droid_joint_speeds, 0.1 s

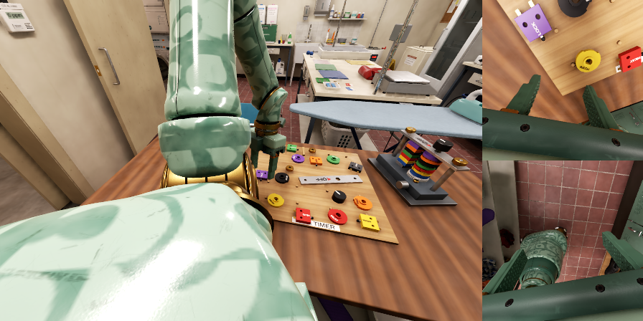R joints 115 60 -95 114 -118 117 -165, 444 -281 175, 0 0 -100, 0 -100 0, 110. L joints 11 146 -59 127 -37 44 -20, 210 492 108, -5 -18 -98, 52 -85 13, 63. Torso joints 287. Base. Head 83 38. Camera 97 85 475, 9 78 -62, 99 -12 0

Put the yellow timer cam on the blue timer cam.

[0.01, 0.00, 0.00, 0.00, 0.00, 0.01, -0.01, 0.00, -0.52, 0.03, 0.67, 0.57, -1.38, -1.08, 2.21, 0.43, -0.005, 0.000, 0.000, 0.00, 0.00, 0.00]
